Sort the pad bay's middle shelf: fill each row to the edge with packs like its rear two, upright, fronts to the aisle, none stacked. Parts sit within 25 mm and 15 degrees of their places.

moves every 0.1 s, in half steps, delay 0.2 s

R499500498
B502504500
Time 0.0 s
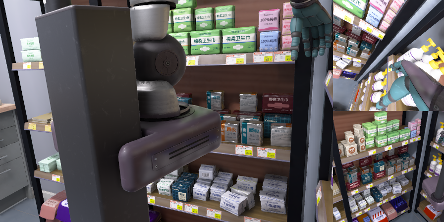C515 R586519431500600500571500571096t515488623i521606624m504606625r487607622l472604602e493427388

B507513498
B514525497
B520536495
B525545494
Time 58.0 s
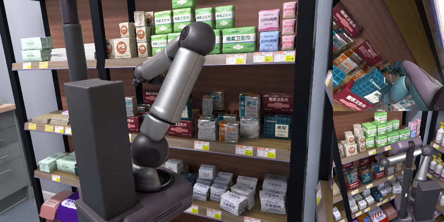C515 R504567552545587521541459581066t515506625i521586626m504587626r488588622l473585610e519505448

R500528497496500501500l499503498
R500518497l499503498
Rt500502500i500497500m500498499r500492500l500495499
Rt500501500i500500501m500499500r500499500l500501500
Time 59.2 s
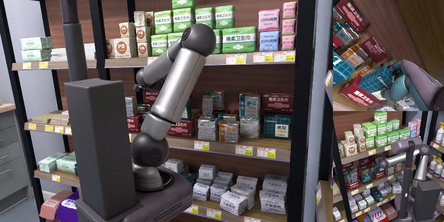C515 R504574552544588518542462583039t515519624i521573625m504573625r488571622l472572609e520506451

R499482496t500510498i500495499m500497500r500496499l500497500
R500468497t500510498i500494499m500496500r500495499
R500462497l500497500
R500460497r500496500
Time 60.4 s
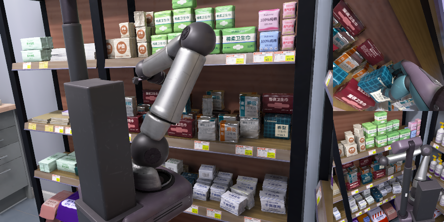C515 R504566552544588518542462583031t516522625i521567626m504568625r487564622l472564609e519505447

R508498493
R518496487t499505499e517508486
R539496477503500497500e528512471
R559498467505502496500e535516454
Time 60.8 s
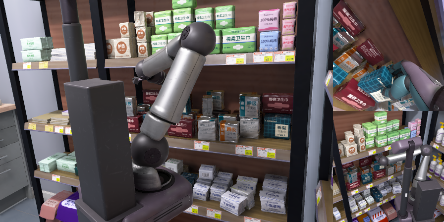C515 R505566552544588518542462583031t516521625i521567626m504567625r487563622l472563609e520506446

R582500458503504495500m500499500e543522436
R600502448505504493500e550532423
R612502440505504493500
R617502436506504492500
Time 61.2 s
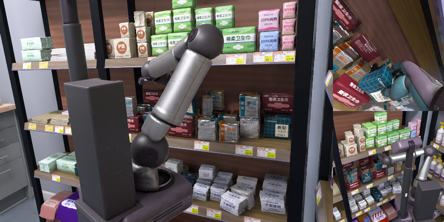C515 R515566547546587519542460582032t516521625i521567626m504567625r487563622l472563609e527509437

R618500435503504492500t499505499
R617500433503504492500
R616498432503502492500
R613498429503502492500
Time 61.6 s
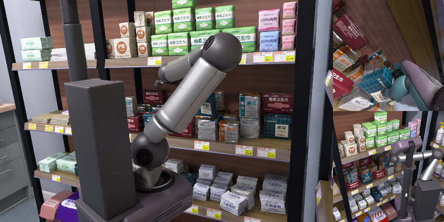C515 R535566536550584520542456580032t516521625i521567626m504567625r487563622l472563609e534517420

R613498429
R612500427502502493500
R612506427e504566407
R610514426499502496500e499568413
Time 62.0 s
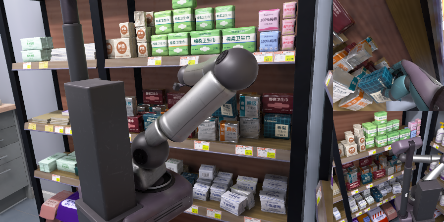C515 R557566523554582521541453578032t516521625i521567626m504567625r487563622l472563609e536527402

R607526428497500497500e496566422
R606538433496498498500
R598550445497494500500
R592558463498492501500
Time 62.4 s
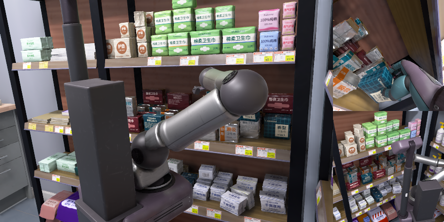C515 R573569512556581520540453579032t516521625i521567626m504567625r487563622l472563609e536538389

R586564486500490506500
R582566509502486509500
R572562525504484510500
R561556534504486510500
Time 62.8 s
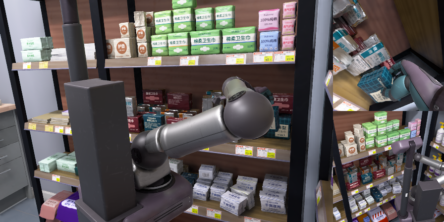C515 R589579506553582522537455581032t516521625i521567626m504567625r487563622l472563609e538547385

R547546536504488507500
R536538532502490506500
R524532527
R515528521501496502500
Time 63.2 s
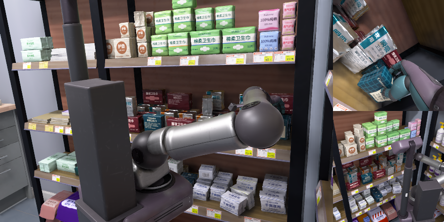C515 R600589512546584527533455583032t516521625i521567626m504567625r487563622l472563609e545553389

R507524515
R505520512
R501514507t499503499i500501500m500501500r500501500l500503501
Rt499496499i500508500m500508500r500510500l500511501
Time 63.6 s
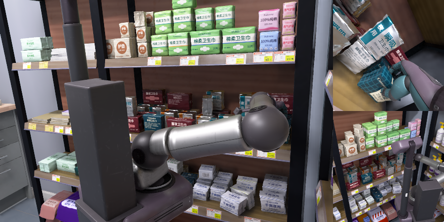C515 R603594516544585529531455584032t516521625i521567626m504567625r487563622l472563609e548556392

Rt499491500i500514500m500515500r501516500l499517501
Rt499490500i500514500m500514500r501513499l500515499
Rr501512499l501512499
Rr500507499l501507499
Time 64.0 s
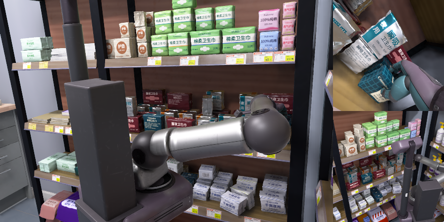C515 R603595516544585529531455584047t515515625i521577626m504578626r487575623l471577611e549557392

hold
hold
hold
hold
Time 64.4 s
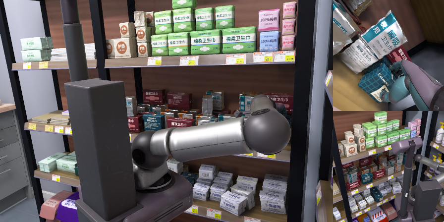C515 R603595516544585529531455584059t515510625i521584626m504583626r488584621l472586609e549557392

hold
hold
R496498501
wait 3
R497486500e499498498
R497476500
R496466498
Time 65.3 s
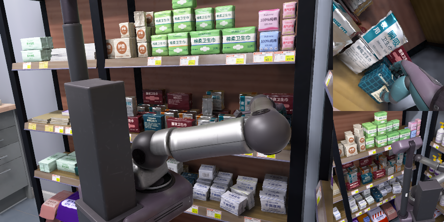C515 R603595517544585529531455584059t515510625i521584626m504583626r488584621l472586609e549557392

R495464497500498500500t500497500i500502500m500503500r500502500l500503500
R485468489499490498500
R472474480496482495500t500498500r500502500
R453480467492470491500e464482462
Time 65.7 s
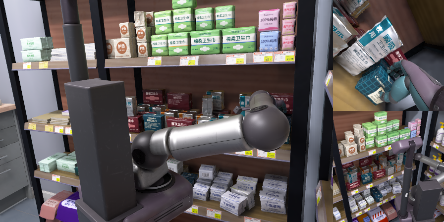C515 R602590516544585529531455584061t515509625i521585626m504585626r488585621l472588609e547553392

R438484461491460487500e469520445
R419484461490450482500e482572439
R404484469491442481500e495610446
R388484483490434479500e508620464
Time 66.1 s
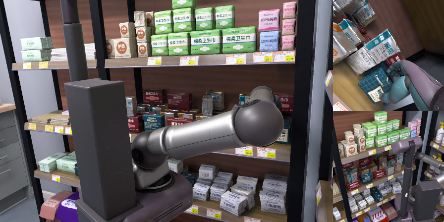C515 R594587511543584533513458590063t515508625i521586626m504586625r488586621l472589609e542554384

R379484501489430478500e522604494
R374486522489430478500e534580521
R371488537492430478500
R373490549493432480500
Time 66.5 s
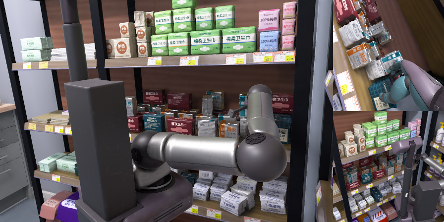C515 R576584510539581544475464590063t515508625i521586626m504586625r488586621l472589609e544571381

R374490556494432481500
R377492559497434481500e556524586
R377494559498434483500e555520598
R378496558500434482500e553522605
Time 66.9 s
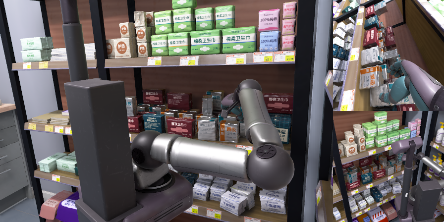C515 R555583519530579554438473573063t515508625i521586626m504586625r488586621l472589609e553577391

R378498558501432483500
R378500558503432482500
R378500558504432483500
R377502556506432482500e530508638
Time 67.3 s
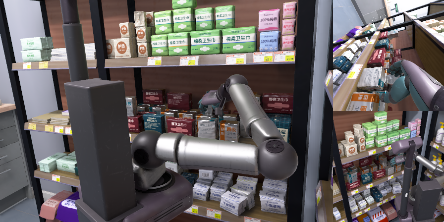C515 R534582530515577563412481544063t515508625i521586626m504586625r488586621l472589609e561580410

R377504556507434483500
R378508558510432484500
R378508558510432484500
R384508558511430485500e488506658
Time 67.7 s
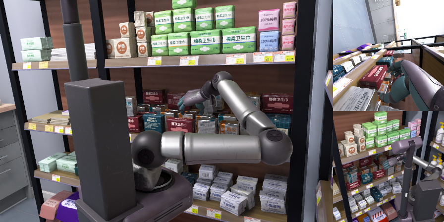C515 R513583540497574567401491506063t515508625i521586626m504586625r488586621l472589609e566580433

R391506560509428487500e475508664
R402502561511426488500
R413500562511426491500
R426498561510426494500
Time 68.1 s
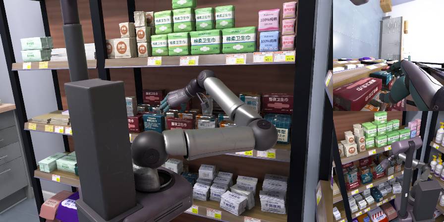C515 R493584551475571565407500464063t515508625i521586626m504586625r488586621l472589609e563581460

R436494561510428494500
R449492557509434495500
R458492549507440496500e421486613
R469494537506454498500
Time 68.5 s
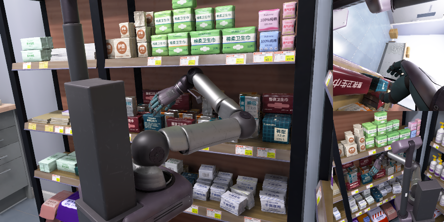C515 R480584561452569554430507429063t515508625i521586626m504586625r488586621l472589609e553579485

R480496525504466499500
R491498513
R495498504502492499500
hold
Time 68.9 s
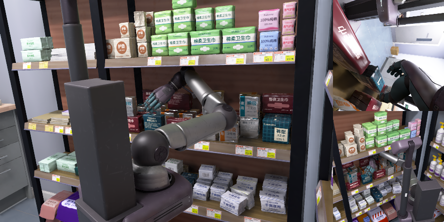C515 R475583568440569541452510413063t515508625i521586626m504586625r488586621l472589609e543577497

hold
hold
hold
hold
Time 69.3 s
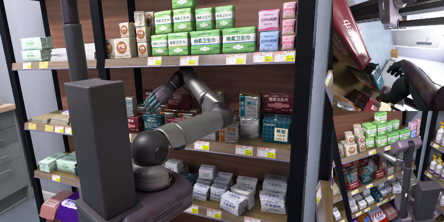C515 R474583568440569540453511412063t515508625i521586626m504586625r488586621l472589609e543577497

R502498496
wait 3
R509504498
R513510500
R513522500
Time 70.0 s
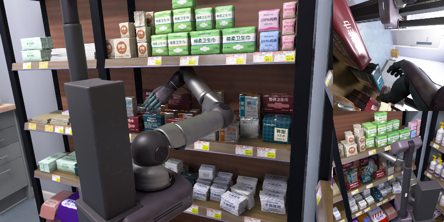C515 R475583568440569540453511412063t515508625i521586626m504586625r488586621l472589609e543577497

R507532499t500505500i500496500m500495500r500495500l500496500
R503536497
R500536497i500496500m500495500r500495500
R500534497i500499500m500499500l500498500
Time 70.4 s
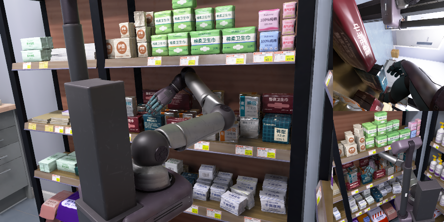C515 R477588568440569540453511412057t515511625i521583626m504583626r488583621l472585610e544579496

R500530497t500507499i500497499m500498499l500498500
R500520497t500501500i500499500m500499500
Rt500505500i500496500m500497500r500494500l500494500
Rt500498500i500501500m500500501r499500500l500500499
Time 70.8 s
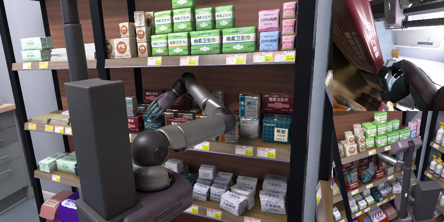C515 R477593568440569540453511412050t515515624i521580625m504580625r488581622l472582610e545582495

Rt500505500i500494500m500494500r500495500l500496500
Rt500501500i500498500m500498500r500496500l500496500
Rt500505500i500497500r500495500
Ri500495500m500495500r500496500l500496500
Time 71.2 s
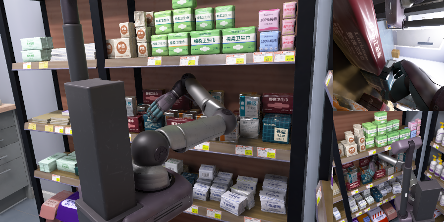C515 R477594568440569540453511412044t515518624i521577625m504576626r487576622l472578609e545582495

Rt500504500r500495500l500495500
Rt500504500i500495500m500494500r500495500
Rt500504500i500494500m500495500
Rt500505500
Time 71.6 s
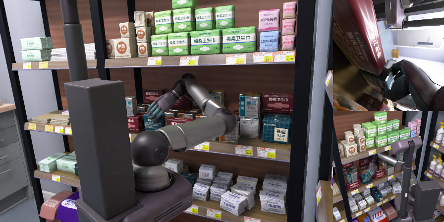C515 R477594568440569540453511412038t515520625i521573626m504572626r487570622l472572609e545582495

Rt500503499i500497499m500498499r500496500l500496500
Rt500509499i500495499m500497499r500495500l500494500
Rt501513497i500493498m500496498r500495500
Rt501513498
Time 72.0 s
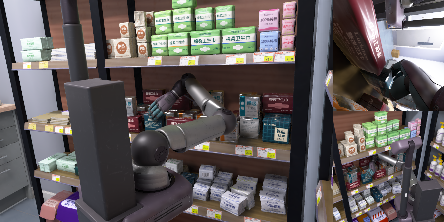C515 R477594568440569540453511412033t515522624i521570625m504569625r487566622l472568609e545582495

R500496497i500494499m500496499
R499486496t500509498
R499474496i500494499l501499500
R499466496t500507498i500495499r500498500l501498500e494484508
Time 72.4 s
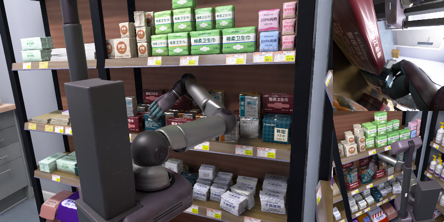C515 R477593568440569540453511412025t516528624i521568625m504567625r487564622l472566609e545582495

R500464497t500504499i500496499e492484509
R500474497t499502500i500497500m500498500l500499500e494488508
Rt499501500i500498500e497496503
Rt499501500
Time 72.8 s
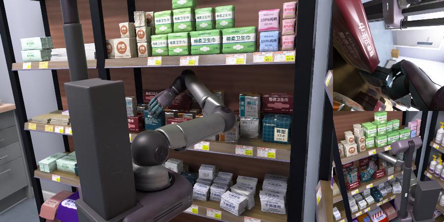C515 R476588568440569540453511412026t516527624i521568625m504567625r487563622l473564609e544579496

Rr500498500l500499500
hold
hold
Rt500503500i500498500
